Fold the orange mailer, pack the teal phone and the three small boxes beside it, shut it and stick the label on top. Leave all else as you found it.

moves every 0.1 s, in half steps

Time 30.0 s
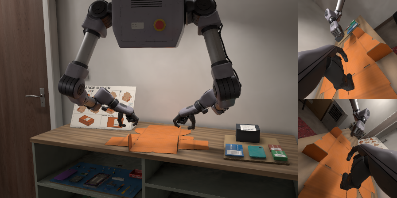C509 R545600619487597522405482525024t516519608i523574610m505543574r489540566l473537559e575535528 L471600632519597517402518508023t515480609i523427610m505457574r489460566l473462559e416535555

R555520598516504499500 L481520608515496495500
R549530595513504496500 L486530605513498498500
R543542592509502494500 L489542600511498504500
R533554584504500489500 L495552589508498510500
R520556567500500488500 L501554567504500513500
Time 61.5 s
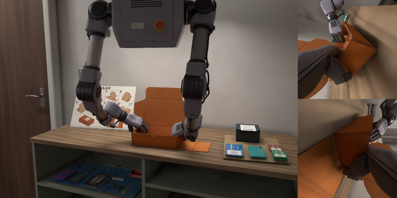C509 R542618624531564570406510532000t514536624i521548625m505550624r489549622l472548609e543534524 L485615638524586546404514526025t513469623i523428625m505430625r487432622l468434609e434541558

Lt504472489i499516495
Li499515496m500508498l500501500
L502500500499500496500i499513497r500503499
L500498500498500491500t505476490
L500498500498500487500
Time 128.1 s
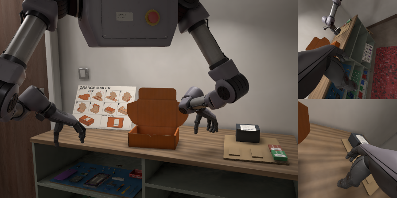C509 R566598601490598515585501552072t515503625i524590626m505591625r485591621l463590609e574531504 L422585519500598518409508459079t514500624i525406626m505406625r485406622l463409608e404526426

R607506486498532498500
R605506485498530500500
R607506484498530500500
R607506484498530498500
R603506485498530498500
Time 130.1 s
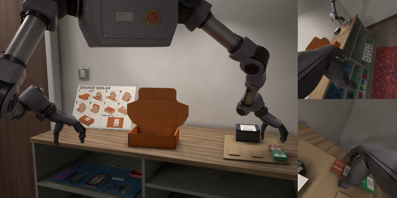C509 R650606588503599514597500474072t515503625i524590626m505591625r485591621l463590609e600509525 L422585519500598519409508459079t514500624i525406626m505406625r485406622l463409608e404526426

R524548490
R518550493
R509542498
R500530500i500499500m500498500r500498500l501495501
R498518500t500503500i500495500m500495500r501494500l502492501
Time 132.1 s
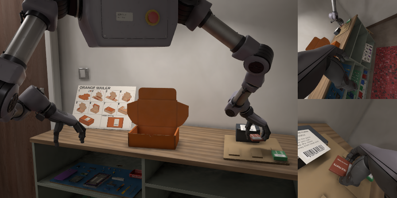C509 R626603591500599514600500500051t515513625i523579625m505579625r486579622l466573609e601507518 L422585519500598518409508459079t514500624i525406626m505406625r485406622l463409608e404526426

R385490515502474502500
R388490513500472500500
R389488513500472500500
R386488513502472502500
R390490511502474502500
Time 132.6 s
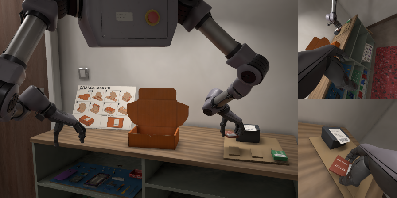C509 R599601594497599514597500523051t515513625i523579625m505579625r486579622l466573609e594516510 L422585519500598518409508459079t514500624i525406626m505406625r485406622l463409608e404526426

R390490511500474500500
R387490515500474502500
R387490517502472502500
R391490518502470500500
R390492522500468500500
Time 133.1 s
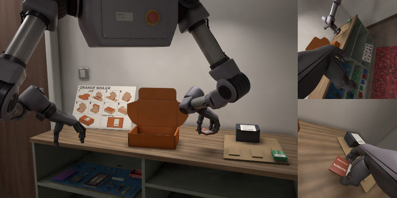C509 R569598598493599514589500546051t515513625i523579625m505579625r486579622l466573609e575531503 L422585519500598518409508459079t514500624i525406626m505406625r485406622l463409608e404526426

R390494530498464500500
R399496536498462500500
R409498540498460498500
R415500541498460498500
R417500541498460498500
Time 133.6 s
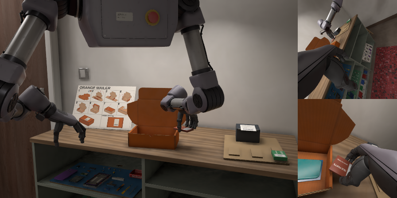C509 R541597608491599508565499576051t515513625i523579625m505579625r486579622l466573609e553541506 L422585519500598519409508459079t514500624i525406626m505406625r485406622l463409608e404526426

R419502541498460500500
R419502541498460500500
R421500542498462498500
R419500541500462498500t502512499
R421500540500462498500
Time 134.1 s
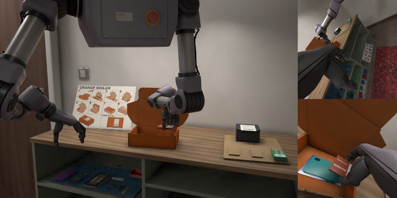C509 R519597619491600504534499594051t515513625i523579625m505579625r486579622l466573609e537544514 L422585519500598519409508459079t514500624i525406626m505406625r485406622l463409608e404526426

R428500537498464498500
R455498524498478500500
hold
hold
hold
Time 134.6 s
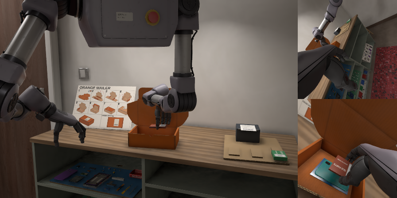C509 R511597623491600502521500598051t516512625i523579625m505579625r486579622l466573609e531545519 L422585519500598518409508459079t514500624i525406626m505406625r485406622l463409608e404526426

R500532500
R500562500
R500572498
R500568500
R500552500
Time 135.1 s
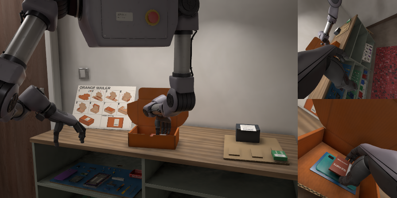C509 R511613623491600501521500598051t516512625i523579625m505579625r486579622l466573609e530545521 L422585519500598519409508459079t514500624i525406626m505406625r485406622l463409608e404526426

R500536500
R502518500
Rt500509499i500495499
R500504498t500503500i500498500m500500501
Rt499500500i500501500m500501501r500501500
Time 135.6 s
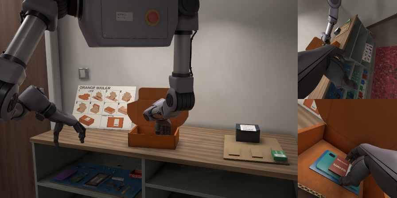C509 R511616624491600502521500598052t516511625i523578625m505578625r486578622l466573609e530545523 L422585519500598519409508459079t514500624i525406626m505406625r485406622l463409608e404526426

Rt501500500m500502501l500501500
R500506498t500501500i500502500m500503501r500502500l500502500
Rt501500500i500502500r500502500
Rt500498500i500504500m500506501r500504500l499504500
Rt499495500i501507500m500512501r499507500l498508500
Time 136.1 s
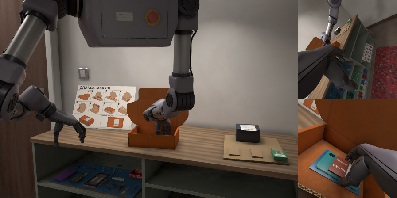C509 R511616624491600503521499598056t516509625i524581625m505578624r486581622l466576609e530545523 L422585519500598519409508459079t514500624i525406626m505406625r485406622l463409608e404526426

Rt499494500i501507500m500515501r499507500l498512500
R500504498t499497500m500515501l499507500
Rm500508500
Rt500501500m500498500l500501500
Rm500495500l500501500
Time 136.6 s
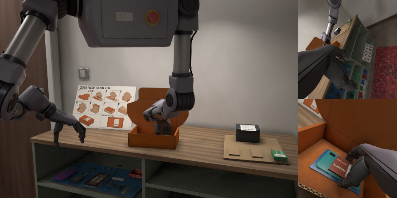C509 R511616623491600502521500598071t515504625i524588625m505593625r486588622l464586610e530545523 L422585519500598519409508459079t514500624i525406626m505406625r485406622l463409608e404526426

hold
Rl500501500
hold
Rl500501500
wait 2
R500462500
R504426499500502500500t500499500i500501500m500501500r500501500l500501500
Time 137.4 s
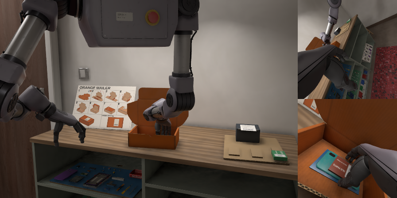C509 R511613623491600502521500598069t515505625i524588625m505588625r486588622l463588609e530545522 L422585519500598518409508459079t514500624i525406626m505406625r485406622l463409608e404526426

R521412488502510500500
R543422478502520502500r500501500
R564454465501530504500
R575482461501536504500
R579496458501538504500
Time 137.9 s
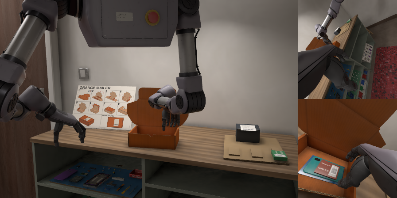C509 R524597617489599505541499591070t515504625i524589625m505589625r485589622l463588609e540544512 L422585519500598519409508459079t514500624i525406626m505406625r485406622l463409608e404526426

R577500460501538504500
R579500458502538502500
R584500457504540503500
R588500456504538503500
R594502455502538502500
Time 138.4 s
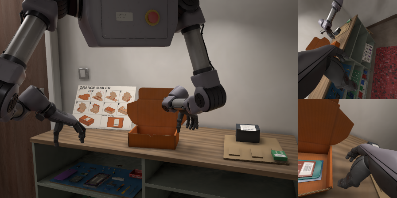C509 R546597606489599512570499571070t515504625i524589625m505589625r485589622l463588609e557539504 L421585519500598518409508459079t514500624i525406626m505406625r485406622l463409608e404526426

R598504454500538502500
R600506454500536500500
R600506454498534500500
R603506453498532500500
R605506453498532500500
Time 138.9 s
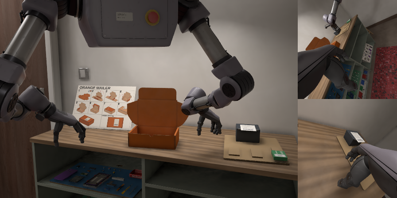C509 R573598593492599515589501545070t515504625i524589625m505589625r485589622l463588609e579527500 L422585519500598519409508459079t514500624i525406626m505406625r485406622l463409608e404526426

R605508453498532500500
R604506455498532500500
R602506454498532498500
R602506454498532498500
R600508454498532500500
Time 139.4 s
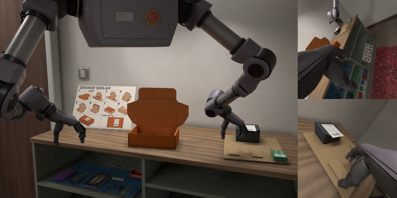C509 R598600582496599515598501520070t515504625i524589625m505589625r485589622l463588609e598509503 L422585519500598519409508459079t514500624i525406626m505406625r485406622l463409608e404526426

R604506455498532500500
R604506455498532500500
R602506456498530500500
R600506456498530500500
R598506456498530498500
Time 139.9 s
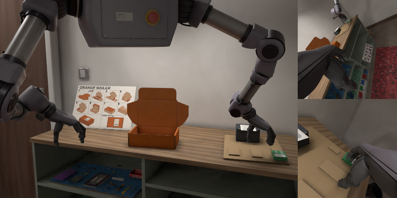C509 R628602568501599514599501488070t515504625i524589625m505589625r485589622l463588609e608494509 L422585519500598519409508459079t514500624i525406626m505406625r485406622l463409608e404526426

R589504460498528498500
R554502476498518500500
hold
hold
hold
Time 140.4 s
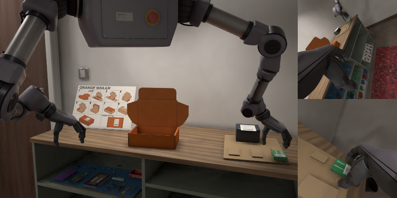C509 R641603563503599513597500474070t515504625i524589625m505589625r485589622l463588609e609491512 L421585519500598519409508459079t514500624i525406626m505406625r485406622l463409608e404526426

R500500500
hold
R507510497
R520530494
R526544491
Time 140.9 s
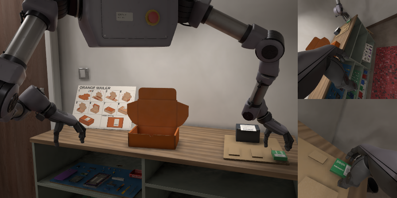C509 R643607562503599513597500474070t515504625i524589625m505589625r485589622l463588609e607496510 L422585519500598519409508459079t514500624i525406626m505406625r485406622l463409608e404526426

R522550492502502500500
R513546494
R505536497
R500522500t500502500i500496500m500496500r500496500l501497500
R500512500t500506500i499492500m500493500r501493500l501494500
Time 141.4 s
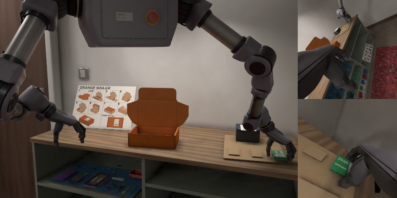C509 R646616561503599514596501474067t515505625i524587625m505587625r486587622l464585610e599509508 L422585519500598519409508459079t514500624i525406626m505406625r485406622l463409608e404526426

Rt500509500i499490500m500490500r501490500l502492500
R500502500t500510500m500490500r501490500l501493499
Rt500509500i500495500m500495500r500495500l500499499
Rt500498500i500499500m500501500r500501500l500498499
Rt500503500i500498500m500499500r500499500l501496500
Rt500508499i500496500m500498500r500499500l501496500
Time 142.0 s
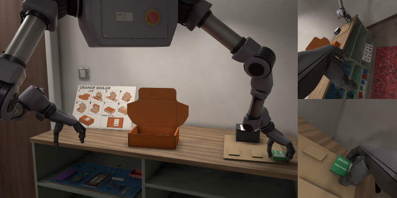C509 R646617561503599514596501473053t515511625i523579625m505580625r486579622l466576609e599510508 L422585519500598519409508459079t514500624i525406626m505406625r485406622l463409608e404526426

Rt500512498i500495499m500496499
R495480503500496500500m500497499r500498500
R490446508500490500500t501512499i499493499m500495499l500498500
R468436518500484500500
R431452532500478500500
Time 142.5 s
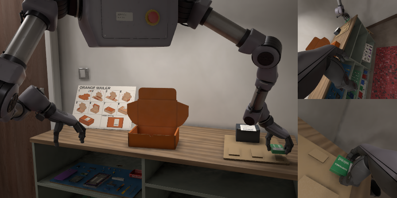C509 R643608563503599514598500480050t515513624i523578625m505578625r486579622l466573609e605499508 L422585519500598519409508459079t514500624i525406626m505406625r485406622l463409608e404526426

R402474542500474500500
R393484547500472500500
R396488545500472500500
R396490545502472502500
R396490543502474502500
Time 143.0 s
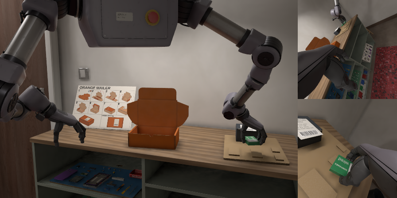C509 R615603575499599514600500505050t515513624i523578625m505578625r486578622l467573609e603502505 L422585519500598518409508459079t514500624i525406626m505406625r485406622l463409608e404526426

R398490544500474500500
R396490545500472500500
R395490547502472500500
R398490544502474500500
R396488545502474502500
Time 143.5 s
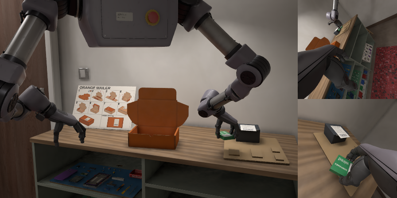C509 R591600586496599514596500527050t515513624i523578625m505578625r486578622l467573609e589519501 L422585519500598518409508459079t514500624i525406626m505406625r485406622l463409608e404526426

R396488545502472502500
R396490545500472500500
R396492545500470500500
R395494547500466500500
R403496547500462500500
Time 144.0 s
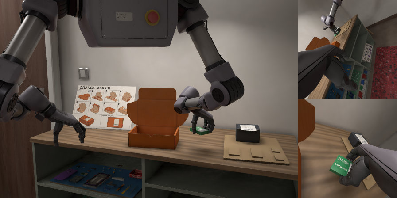C509 R560597599492599512584500554050t515513624i523578625m505578625r486578622l467573609e567535502 L421585519500598519409508459079t514500624i525406626m505406625r485406622l463409608e404526426

R410498546498462498500
R414498545498460498500
R417500541498460498500
R419500539498462498500
R419502541498462498500
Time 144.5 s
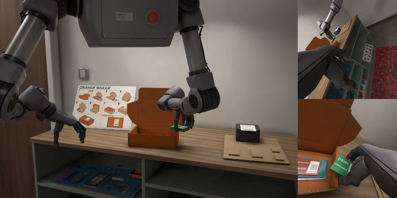C509 R536597610491599508559499580050t515513624i523578625m505578625r486578622l467573609e548542508 L422585519500598519409508459079t514500624i525406626m505406625r485406622l463409608e404526426

R419500541498460500500
R419500541498460500500
R421500540498462498500
R423500540498462498500
R441500531500470498500
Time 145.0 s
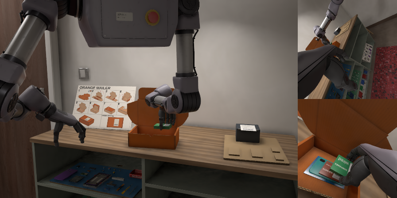C509 R515597622491600502527500596050t515513624i523578625m505578625r486578622l467573609e533545518 L421585519500598519409508459079t514500624i525406626m505406625r485406622l463409608e404526426

R473500515500486500500
hold
R502500498
hold
R500514498
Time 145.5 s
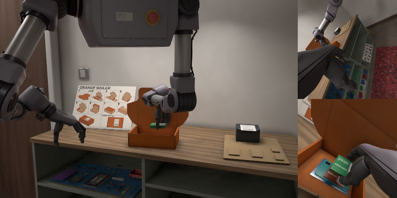C509 R511597623491600502521500598050t515513624i523578625m505578625r486578622l467573609e531545519 L422585519500598519409508459079t514500624i525406626m505406625r485406622l463409608e404526426

R500542500
R500560500
R500560500
R500548500
R500536500
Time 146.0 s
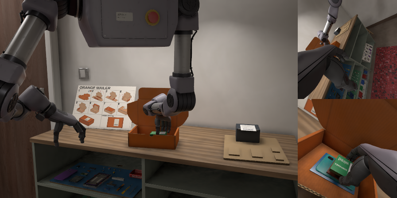C509 R511610623491600502521500598050t515513624i523578625m505578625r486578622l467573609e530545521 L422585519500598519409508459079t514500624i525406626m505406625r485406622l463409608e404526426

R500522500
R500512500
R500504500t500506500i500497500m500498500
Rt500501500i500499500m500499500r500499500
Rt500499500i500501500m500501500r500501500l500501500
hold
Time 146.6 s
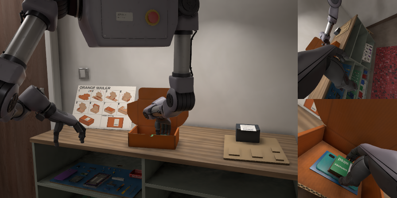C509 R511614623491600502521500598053t515511625i523579625m505579625r486579622l467573609e530545522 L422585519500598519409508459079t514500624i525406626m505406625r485406622l463409608e404526426

Rt500499500i500501500m500502500r500502500l500502500
Ri500501500r500502500l500502500
Rt500496500i500505500m500505500r500505500l499505500
Rt500494500i501508500m500508500r499508500l498510500
Rt500496500l498510501
